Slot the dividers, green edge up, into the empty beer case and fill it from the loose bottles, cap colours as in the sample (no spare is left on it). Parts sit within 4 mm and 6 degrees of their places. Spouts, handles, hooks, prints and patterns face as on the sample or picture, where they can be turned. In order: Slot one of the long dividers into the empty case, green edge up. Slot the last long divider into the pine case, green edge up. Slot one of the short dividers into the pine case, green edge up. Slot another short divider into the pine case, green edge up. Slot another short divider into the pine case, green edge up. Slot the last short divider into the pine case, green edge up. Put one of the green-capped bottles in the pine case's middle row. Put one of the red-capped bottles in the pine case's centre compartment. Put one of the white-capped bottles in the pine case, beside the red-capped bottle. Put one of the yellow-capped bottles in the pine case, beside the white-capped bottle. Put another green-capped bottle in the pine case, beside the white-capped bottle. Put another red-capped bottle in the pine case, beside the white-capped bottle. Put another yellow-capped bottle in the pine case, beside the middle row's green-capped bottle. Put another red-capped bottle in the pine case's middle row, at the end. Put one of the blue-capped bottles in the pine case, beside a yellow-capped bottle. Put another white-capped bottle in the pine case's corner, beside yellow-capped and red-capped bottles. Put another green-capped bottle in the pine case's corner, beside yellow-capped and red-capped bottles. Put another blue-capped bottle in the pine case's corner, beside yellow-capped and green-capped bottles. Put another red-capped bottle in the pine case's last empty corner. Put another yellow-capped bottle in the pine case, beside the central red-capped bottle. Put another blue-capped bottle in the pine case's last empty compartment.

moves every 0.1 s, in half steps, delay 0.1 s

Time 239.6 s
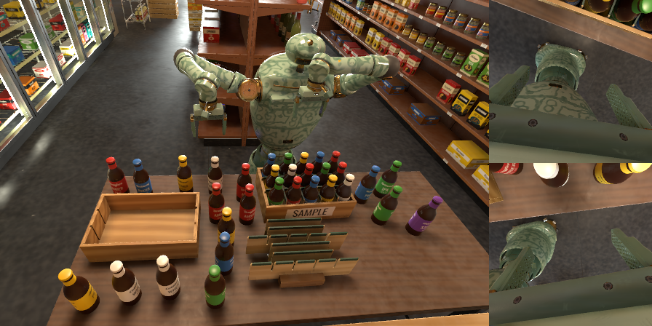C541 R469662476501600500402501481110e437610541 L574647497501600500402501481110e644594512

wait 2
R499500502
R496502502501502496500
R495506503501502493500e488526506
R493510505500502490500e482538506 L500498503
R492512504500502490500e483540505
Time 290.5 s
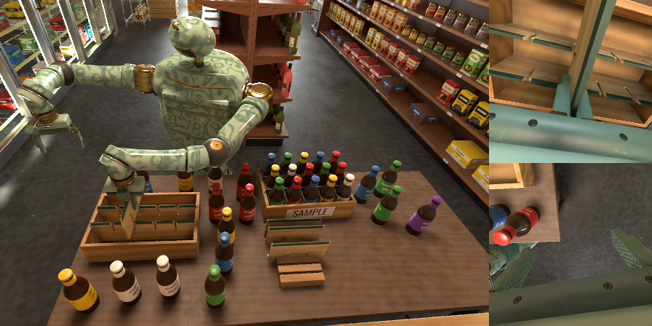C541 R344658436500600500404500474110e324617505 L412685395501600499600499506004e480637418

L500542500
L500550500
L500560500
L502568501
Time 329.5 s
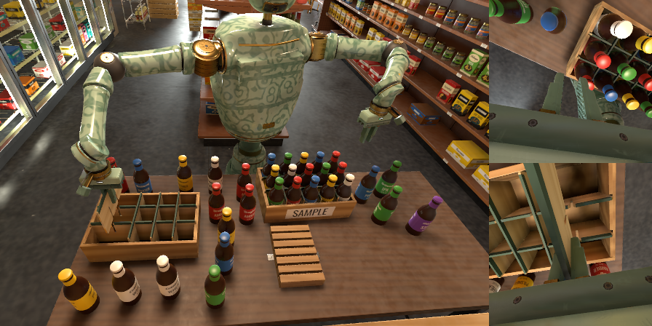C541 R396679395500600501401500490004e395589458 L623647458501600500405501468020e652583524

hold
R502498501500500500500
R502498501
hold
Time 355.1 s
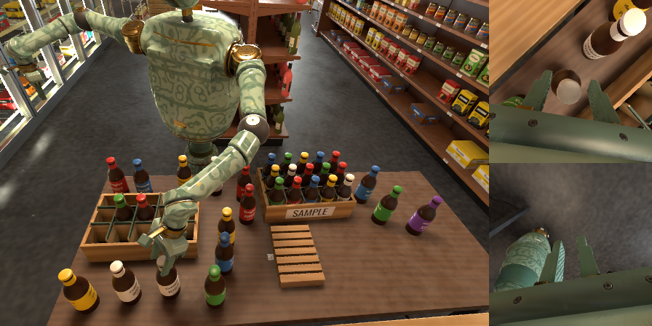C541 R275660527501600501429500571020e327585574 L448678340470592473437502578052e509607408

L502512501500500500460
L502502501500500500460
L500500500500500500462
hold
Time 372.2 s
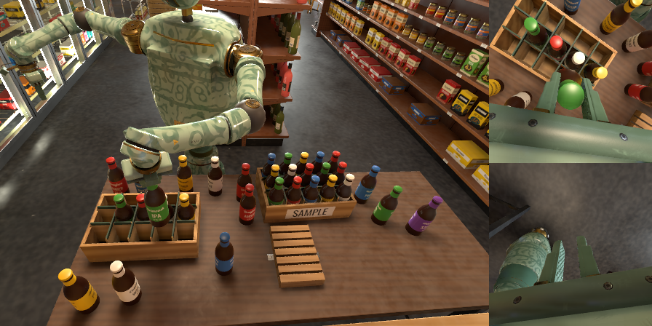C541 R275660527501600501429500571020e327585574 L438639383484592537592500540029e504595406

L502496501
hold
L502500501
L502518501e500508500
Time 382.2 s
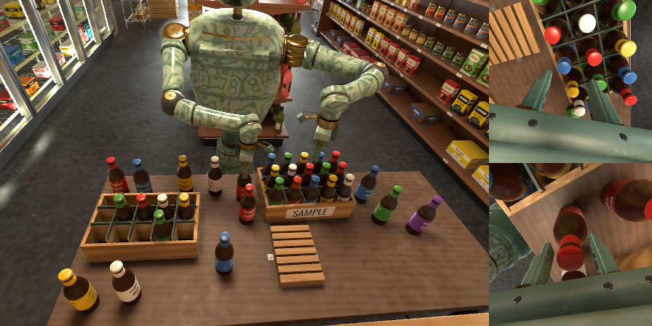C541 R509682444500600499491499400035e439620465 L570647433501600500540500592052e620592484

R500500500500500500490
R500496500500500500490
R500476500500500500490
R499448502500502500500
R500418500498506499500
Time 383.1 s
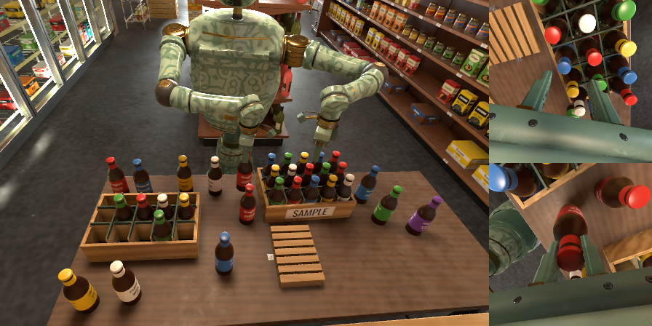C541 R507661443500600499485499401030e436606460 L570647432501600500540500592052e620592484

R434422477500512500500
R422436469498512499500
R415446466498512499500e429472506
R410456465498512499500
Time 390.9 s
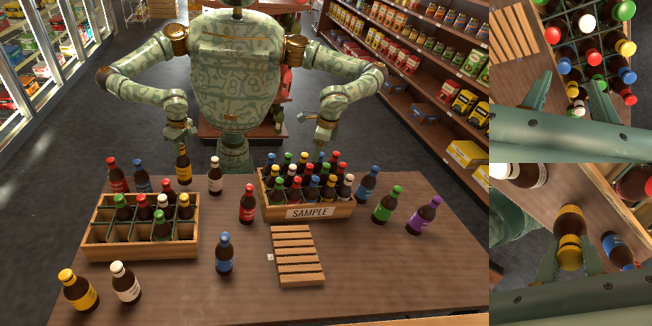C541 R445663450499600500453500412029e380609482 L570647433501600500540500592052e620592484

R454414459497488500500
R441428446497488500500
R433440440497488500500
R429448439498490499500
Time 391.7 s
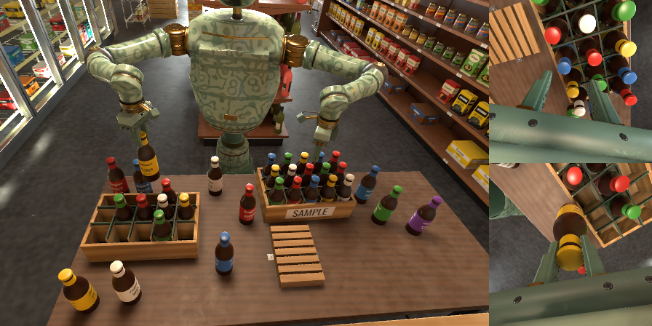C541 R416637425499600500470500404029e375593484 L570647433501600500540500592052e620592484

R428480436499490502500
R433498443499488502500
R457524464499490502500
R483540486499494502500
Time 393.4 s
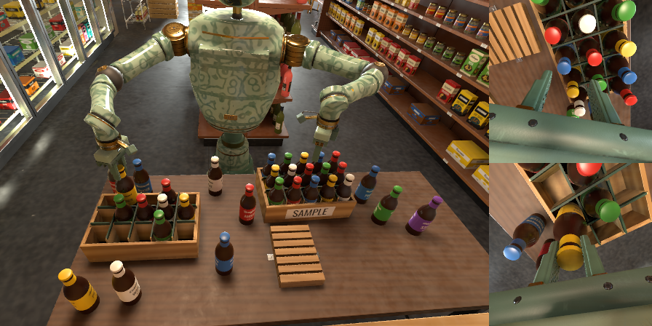C541 R402665412499600499479499402029e380610482 L570647432501600500540499592052e620592484

R500558503
R502538501
R502520501
R502510501500500500523
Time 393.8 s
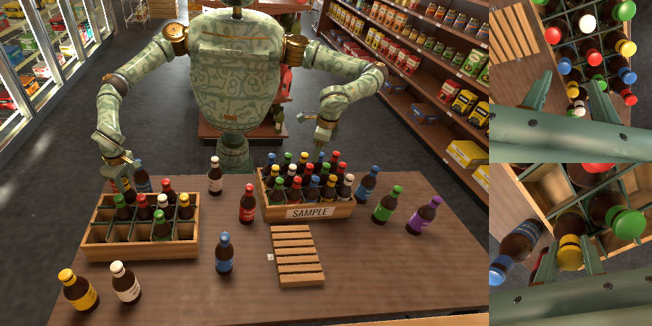C541 R402679412499600500479499402029e383617483 L570647432501600500540500592052e620592484

hold
hold
hold
hold
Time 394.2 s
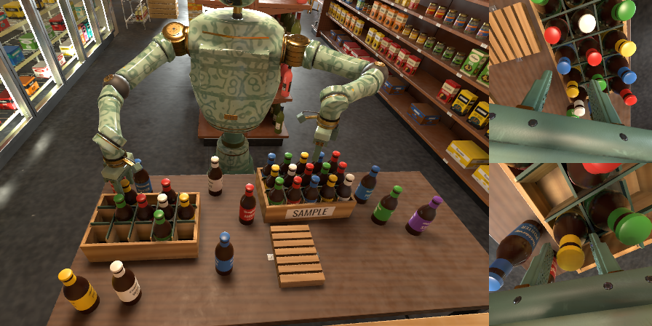C541 R403680412499600500479499402052e384617482 L570647433501600500540500592052e620592484

hold
R500474503
R498448503
R490436513498504499500
R483440525497510498500
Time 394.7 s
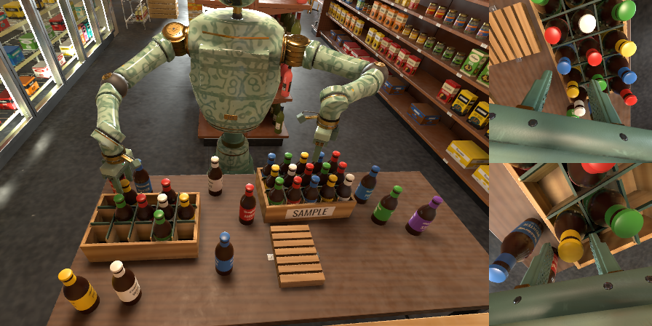C541 R402675412499600499479499402052e382615483 L570647432501600500540500592052e620592484

R477458533492518494500
R470482538489526489500
R469496539488530486500
R471502541488530486500
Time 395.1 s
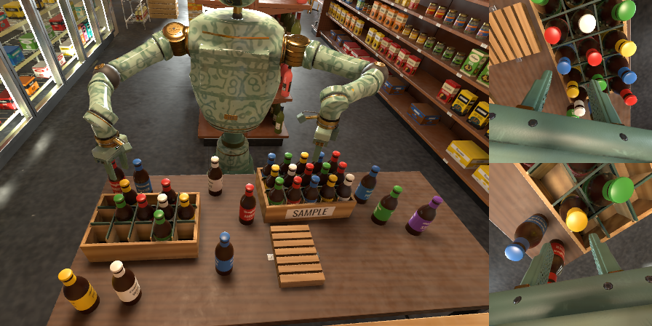C541 R396666420504600492464494407052e370611495 L570647433501600500540500592052e620592484

R471504541490528484500
R471506541490528484500
R469506539491530483500
R468504541491530483500
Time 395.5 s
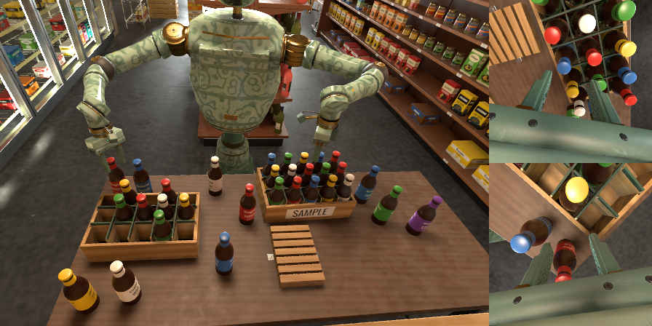C541 R391667427512598483446492416052e363609507 L570647433501600500540500592052e620592484

R469504542491528483500
R471502541490526480500
R473502537492524481500
R475502531494522485500
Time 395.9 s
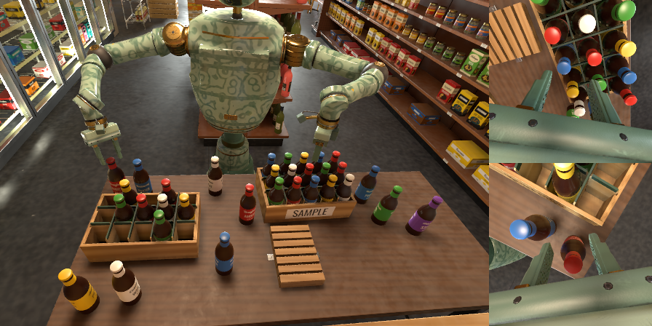C541 R384668436521594473428496431052e357604522 L570647433501600500540500592052e620592484

R485502519497514490500
hold
hold
hold
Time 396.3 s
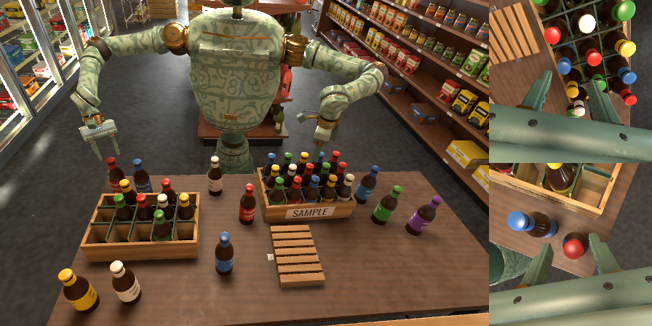C541 R381669441525591468421500439052e356600528 L570647433501600500540500592052e620592484

R502524501
R500548500
R500558500
R500552500
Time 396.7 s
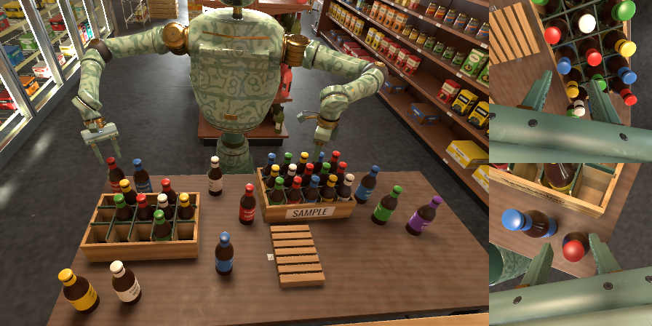C541 R381674441525591468421500439052e356602527 L570647433501600500540500592052e620592484

R500532500
R502512501500500500460
R499504502500500500460
R499502502500500500460
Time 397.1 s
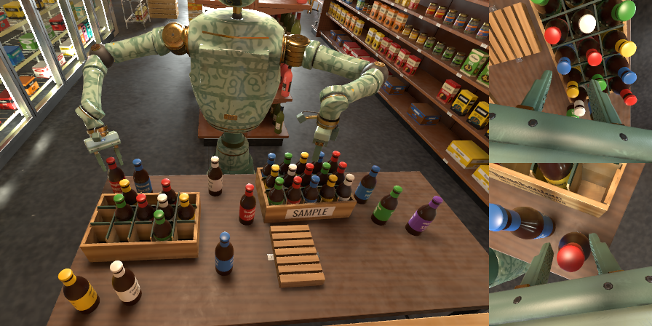C541 R381682441525591468421501439030e357605526 L570647433501600500540500592052e620592484

R500502500500500500490
R500498500499500502490
R500476500499500502490
R500450500
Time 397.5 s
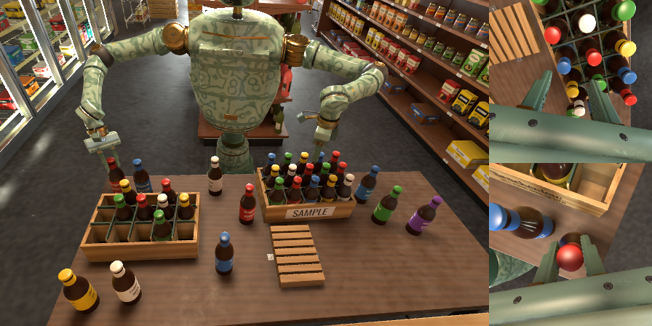C541 R381682441525591468421500439030e357605526 L570647433501600500540500592052e620592484

R500418500
R500396500498500499500
R501390493
R504394482
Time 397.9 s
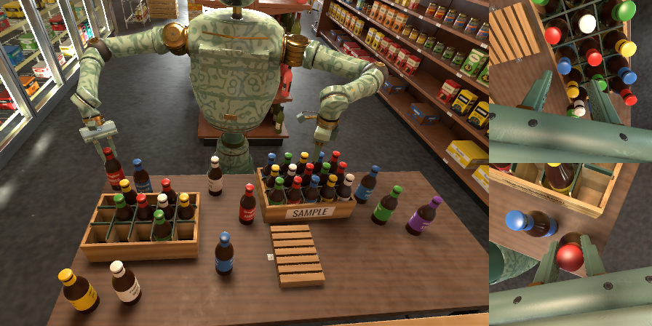C541 R381667441525592469421501439030e356599528 L570647433501600500540500592052e620592484

R507404462
R509412443
R512426426
R513440416497498500500e524516415
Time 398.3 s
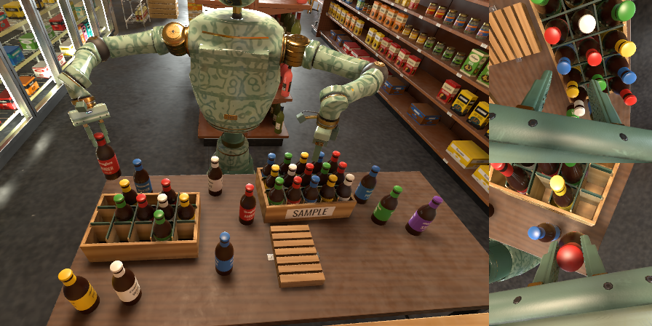C541 R382647433525592469421501439030e356599522 L570647433501600500540500592052e620592484

R516454408e533512406
R517464404e542508401
R515468403e551500400
R514472404e557492405
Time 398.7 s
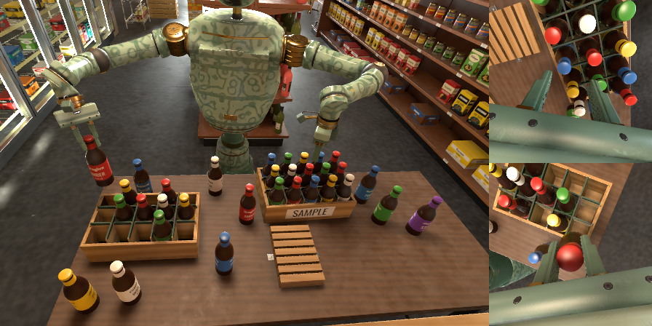C541 R384637414524592469422500438030e364602502 L570647432501600500540500592052e620592484

R516488408498500499500e563490410
R514508417e566492422
R510526449e544500453
R505538481
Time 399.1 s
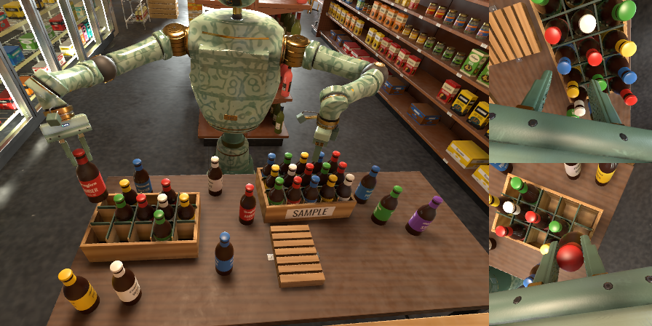C541 R387635393525592469422500438030e377600482 L570647432501600500540500592052e620592484

R500528500
hold
hold
hold
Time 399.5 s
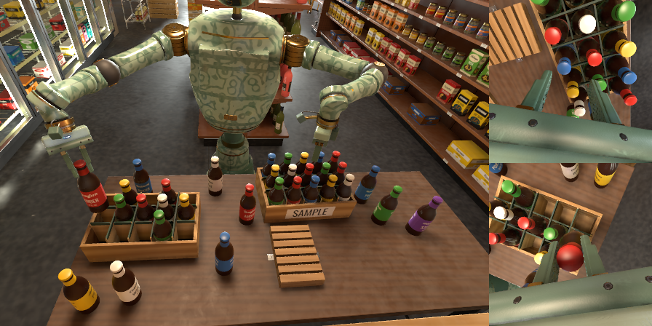C541 R388641391525592468422500438030e380602480 L569647433501600500540500592052e620592484

hold
hold
R500518503
R500542503
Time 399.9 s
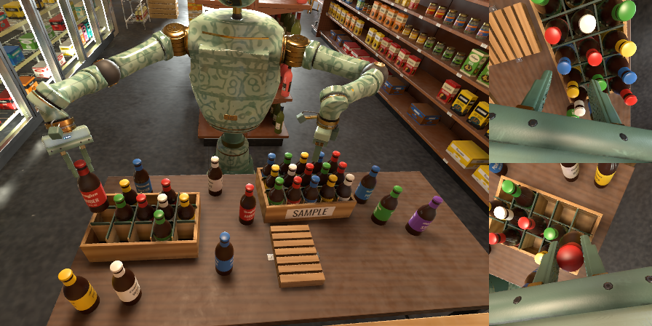C541 R388641391525592468422500438030e380602480 L570647432501600500540500592052e620592484

R500564503500498500500
R500574503
R500580503500500500500
R500580503
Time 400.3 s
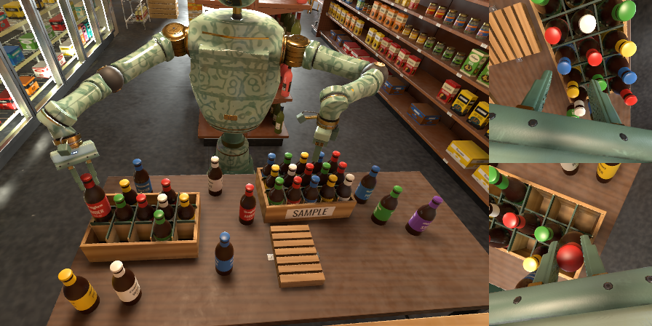C541 R388657391525591468422499437030e381608481 L570647432501600500540499592052e620592484

R499580504
R500576503
R500558503
R500538503
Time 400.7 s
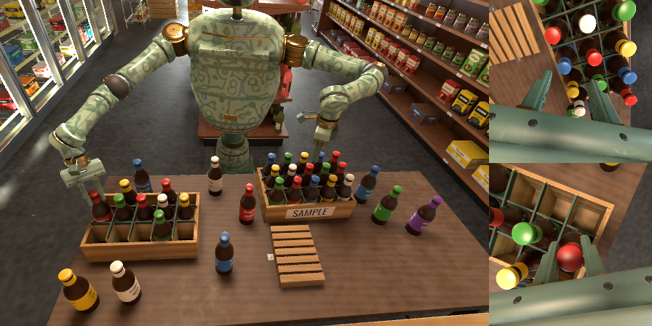C541 R388675391525591468422499437030e385616480 L570647432501600500540500592052e620592484

R500518503
R502510501500500500522
hold
R500502503
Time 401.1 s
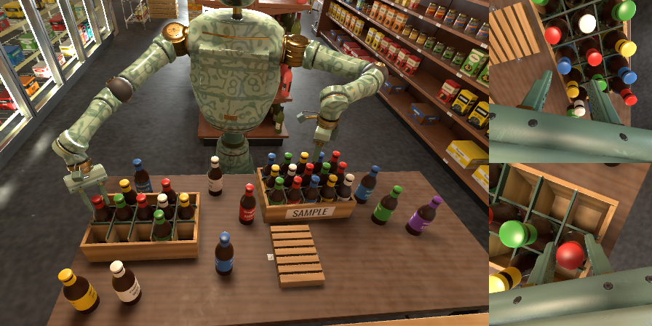C541 R388679391525591468422499437052e388618479 L570647433501600500540500592052e620592484

hold
hold
hold
R499476502
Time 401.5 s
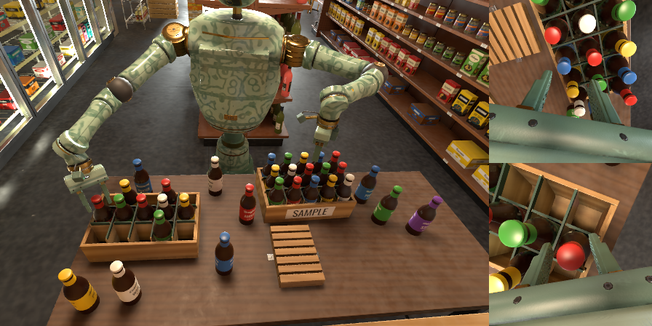C541 R388679391525591468422499437052e388618479 L570647433501600500540500592052e620592484

R500452503
R505434517503498502500
R512430537503494505500
R521454564507488511500e443484550
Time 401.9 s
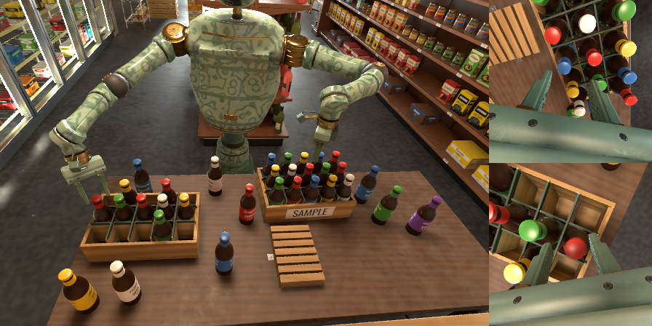C541 R389669393524592469423499436052e383616482 L570647432501600500540500592052e620592484

R528486588513484515500
R532504596515482517500
R532510596516480518500
R530512597518480516500
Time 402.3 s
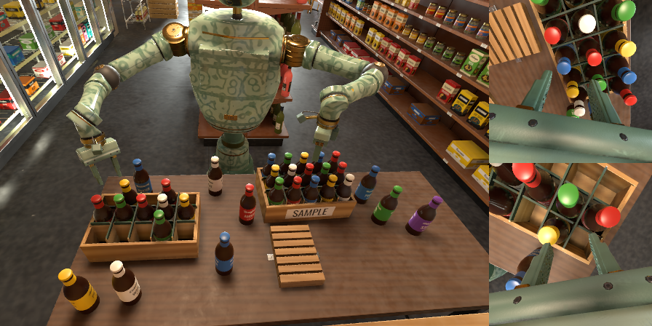C541 R395666411516596479431495428052e372613493 L570647433501600500540500592052e620592484

R530510597518480516500
R530510597518480516500
R530510595519480515500
R524508577517484511500
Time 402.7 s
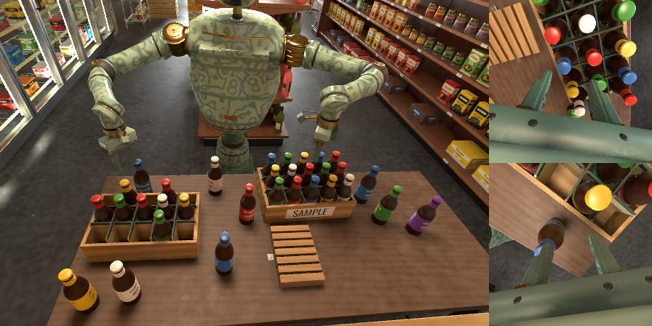C541 R402668435504600493444497417052e365611503 L570647433501600500540500592052e620592484

R518504555514490508500
R509502530
R503502510503498502500
hold
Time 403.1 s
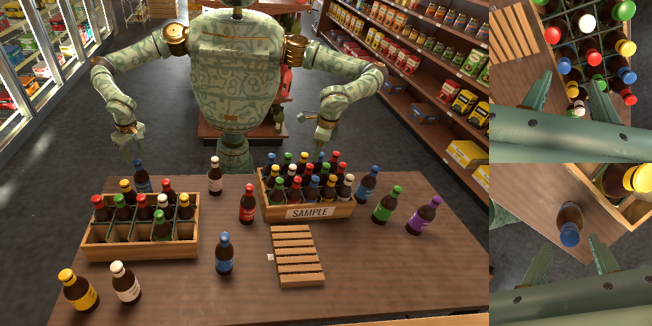C541 R404669442500600499448499415052e365610504 L570647433501600500540500592052e620592484

hold
R502524501
R503548500
R501556498
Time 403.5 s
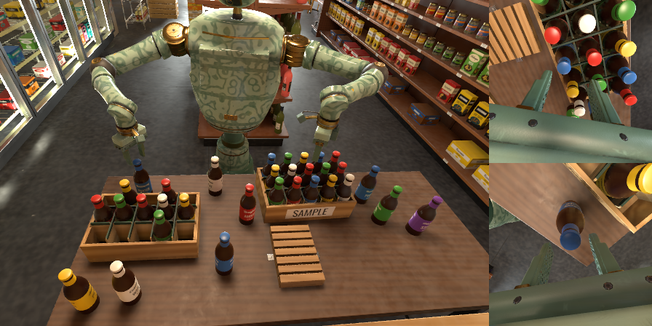C541 R404674442500600500448500414052e366612504 L570647433501600500540500592052e620592484

R500552500
R500534503
R499512502500500500460
R500502500500500500460
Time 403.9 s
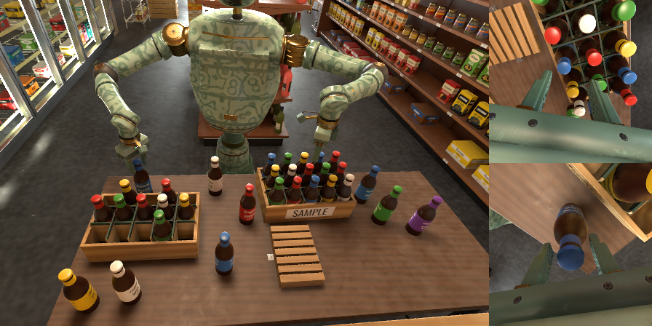C541 R404682442500600500448500414050e367616504 L570647433501600500540500592052e620592484

R500500500500500500465
hold
R502496501
R502474501
R500442500
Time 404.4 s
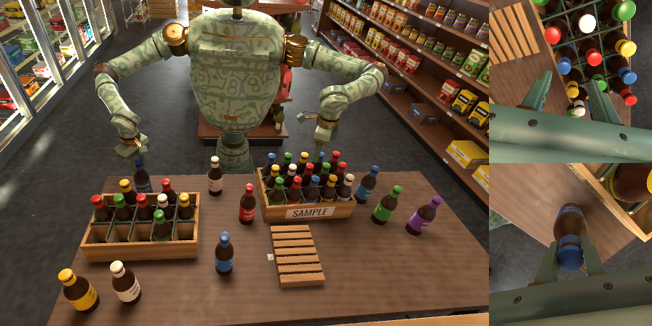C541 R405682442500600500448500414029e367616504 L570647432501600500540500592052e620592484

R500410497498504499500
R504390495497510500500
R510386485497512500500
R515390471498510499500
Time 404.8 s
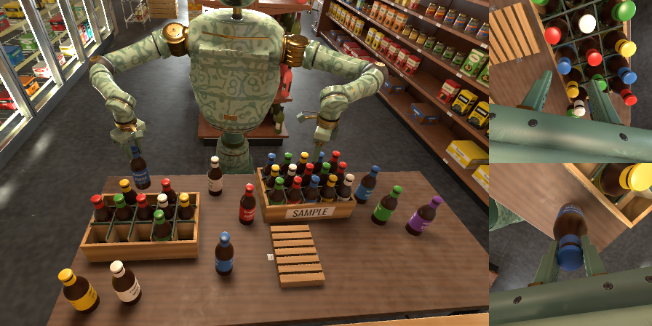C541 R405662441499600500444500417030e365609503 L570647433501600500540500592052e620592484

R523398457498510499500
R530406445497512500500
R535410439497512500500
R538414436497510500500
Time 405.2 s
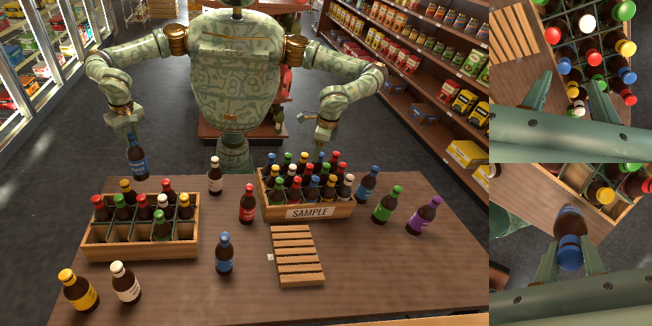C541 R410642432499600501437500422029e368599493 L570647432501600500540499592052e620592484

R539418431497512500500
R539432434497512500500
R531490448497510500500
R521548463498510499500
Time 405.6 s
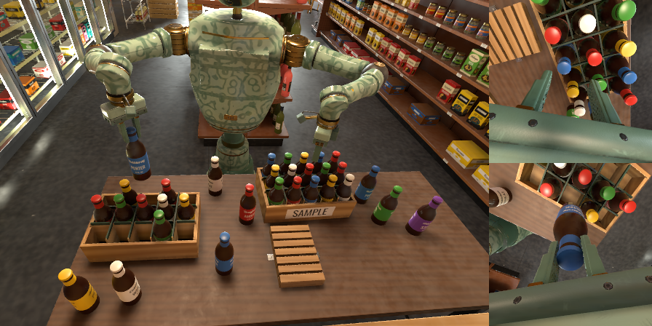C541 R418627417499600500431499428029e379589479 L570647432501600500540500592052e620592484

R510572485500510500500
R501560498500508500500
R499532504
R499508504
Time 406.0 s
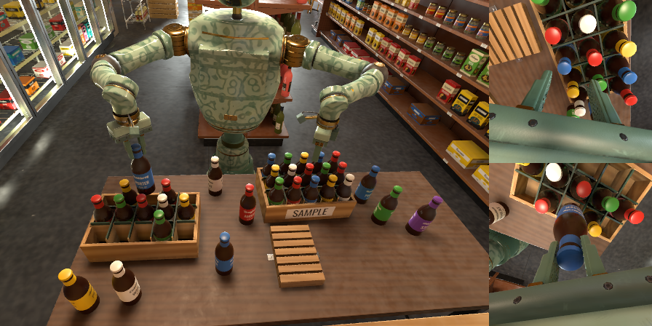C541 R420641413499600499426499432029e383597476 L570647432501600500540499592052e620592484

hold
hold
R500520503
R500544503
